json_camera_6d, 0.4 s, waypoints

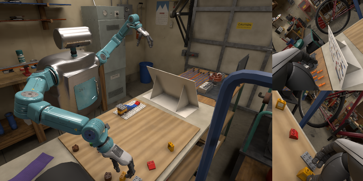R -53 329 642, -1 89 45, 93 17 -33, 28, tips 15 26 125, 24 68 126, 6 69 126. L 65 -366 1283, 0 89 45, -88 -21 42, 96, tips 15 12 123, 21 -106 124, 4 -106 125. Base. Camera 657, 1 -89 -45
{"right": {"position": [-0.053, 0.329, 0.642], "rotation": [0.369, -0.421, 0.829, 0.929, 0.173, -0.326], "gripper": 0.028, "thumb": [0.015, 0.026, 0.125], "index": [0.024, 0.068, 0.126], "middle": [0.006, 0.069, 0.126]}, "left": {"position": [0.065, -0.366, 1.283], "rotation": [-0.474, 0.393, -0.788, -0.881, -0.214, 0.423], "gripper": 0.096, "thumb": [0.015, 0.012, 0.123], "index": [0.021, -0.106, 0.124], "middle": [0.004, -0.106, 0.125]}, "base": [0.000, 0.000, 0.000]}

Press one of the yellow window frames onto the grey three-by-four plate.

{"right": {"position": [-0.055, 0.346, 0.652], "rotation": [0.372, -0.418, 0.829, 0.928, 0.171, -0.331], "gripper": 0.000, "thumb": [0.015, 0.035, 0.125], "index": [0.024, 0.057, 0.126], "middle": [0.006, 0.060, 0.126]}, "left": {"position": [0.065, -0.366, 1.284], "rotation": [-0.474, 0.392, -0.788, -0.880, -0.218, 0.421], "gripper": 0.096, "thumb": [0.015, 0.012, 0.123], "index": [0.021, -0.106, 0.124], "middle": [0.004, -0.106, 0.125]}, "base": [0.000, 0.000, 0.000]}
